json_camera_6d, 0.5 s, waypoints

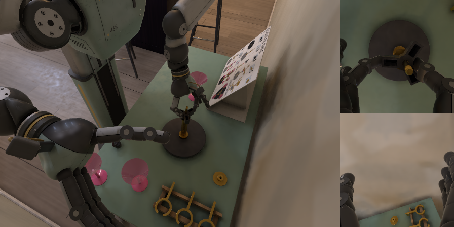R -50 98 276, 89 44 -10, -45 88 -18, 126, tips 0 -75 145, 23 73 147, 0 73 147, -23 73 147. L 66 -7 725, 21 80 57, -82 46 -35, 38, tips 0 29 144, 23 -77 145, 0 -27 146, -23 -77 145. Base. Camera 761, 1 -60 -80
{"right": {"position": [-0.050, 0.098, 0.276], "rotation": [-0.006, -0.208, -0.978, -0.448, 0.875, -0.183], "gripper": 0.126, "thumb": [0.000, -0.075, 0.145], "index": [0.023, 0.073, 0.147], "middle": [0.000, 0.073, 0.147], "ring": [-0.023, 0.073, 0.147]}, "left": {"position": [0.066, -0.007, 0.725], "rotation": [0.536, 0.395, -0.746, -0.819, 0.458, -0.345], "gripper": 0.038, "thumb": [0.000, 0.029, 0.144], "index": [0.023, -0.077, 0.145], "middle": [0.000, -0.027, 0.146], "ring": [-0.023, -0.077, 0.145]}, "base": [0.000, 0.000, 0.000]}

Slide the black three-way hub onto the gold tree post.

{"right": {"position": [-0.049, 0.099, 0.276], "rotation": [-0.006, -0.210, -0.978, -0.448, 0.875, -0.185], "gripper": 0.095, "thumb": [0.000, -0.059, 0.146], "index": [0.023, 0.052, 0.147], "middle": [0.000, 0.052, 0.147], "ring": [-0.023, 0.052, 0.147]}, "left": {"position": [0.066, -0.008, 0.726], "rotation": [0.536, 0.395, -0.746, -0.819, 0.458, -0.345], "gripper": 0.044, "thumb": [0.000, 0.033, 0.145], "index": [0.023, -0.077, 0.145], "middle": [0.000, -0.030, 0.147], "ring": [-0.023, -0.077, 0.145]}, "base": [0.000, 0.000, 0.000]}
